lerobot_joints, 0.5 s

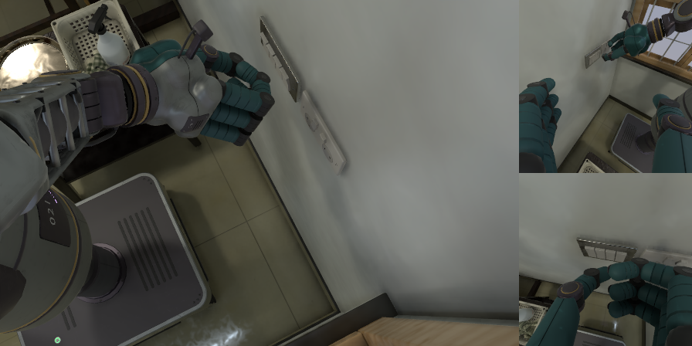R joints -2 30 23 144 40 -48 44, 627 1 1177, 74 15 -66, 20 -98 0, 0, tips 0 0 232, 37 18 173, 0 18 174, -37 18 173. L joints 46 5 -5 126 45 71 -46, 454 328 1298, 40 -78 -48, -86 -50 10, 202, tips 0 120 232, 37 -117 234, 0 -117 234, -37 -117 234. Torso joints 243. Camera 492 -380 1945, 10 26 -96, 90 -44 -3
{"right_j1.pos": -1.8, "right_j2.pos": 29.9, "right_j3.pos": 23.1, "right_j4.pos": 143.9, "right_j5.pos": 40.4, "right_j6.pos": -47.6, "right_j7.pos": 44.3, "right_grip.pos": 0, "right_thumb_x.pos": 0.0, "right_thumb_y.pos": -0.3, "right_thumb_z.pos": 232.0, "right_index_x.pos": 36.8, "right_index_y.pos": 17.6, "right_index_z.pos": 173.3, "right_middle_x.pos": 0.0, "right_middle_y.pos": 18.3, "right_middle_z.pos": 173.5, "right_ring_x.pos": -36.8, "right_ring_y.pos": 17.6, "right_ring_z.pos": 173.3, "left_j1.pos": 45.8, "left_j2.pos": 5.2, "left_j3.pos": -5.2, "left_j4.pos": 125.8, "left_j5.pos": 45.2, "left_j6.pos": 70.9, "left_j7.pos": -46.5, "left_grip.pos": 100, "left_thumb_x.pos": 0.0, "left_thumb_y.pos": 119.6, "left_thumb_z.pos": 231.8, "left_index_x.pos": 36.8, "left_index_y.pos": -116.9, "left_index_z.pos": 234.5, "left_middle_x.pos": 0.0, "left_middle_y.pos": -116.9, "left_middle_z.pos": 234.5, "left_ring_x.pos": -36.8, "left_ring_y.pos": -116.9, "left_ring_z.pos": 234.5, "t1.pos": 242.9}

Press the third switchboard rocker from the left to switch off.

{"right_j1.pos": -0.6, "right_j2.pos": 31.0, "right_j3.pos": 21.5, "right_j4.pos": 139.7, "right_j5.pos": 39.3, "right_j6.pos": -44.3, "right_j7.pos": 42.1, "right_grip.pos": 0, "right_thumb_x.pos": 0.0, "right_thumb_y.pos": -0.2, "right_thumb_z.pos": 232.1, "right_index_x.pos": 36.9, "right_index_y.pos": 17.9, "right_index_z.pos": 173.8, "right_middle_x.pos": 0.0, "right_middle_y.pos": 18.2, "right_middle_z.pos": 173.6, "right_ring_x.pos": -36.9, "right_ring_y.pos": 17.9, "right_ring_z.pos": 173.8, "left_j1.pos": 45.8, "left_j2.pos": 5.2, "left_j3.pos": -5.2, "left_j4.pos": 125.8, "left_j5.pos": 45.2, "left_j6.pos": 70.9, "left_j7.pos": -46.5, "left_grip.pos": 100, "left_thumb_x.pos": 0.0, "left_thumb_y.pos": 119.6, "left_thumb_z.pos": 231.8, "left_index_x.pos": 36.8, "left_index_y.pos": -116.9, "left_index_z.pos": 234.5, "left_middle_x.pos": 0.0, "left_middle_y.pos": -116.9, "left_middle_z.pos": 234.5, "left_ring_x.pos": -36.8, "left_ring_y.pos": -116.9, "left_ring_z.pos": 234.5, "t1.pos": 242.9}
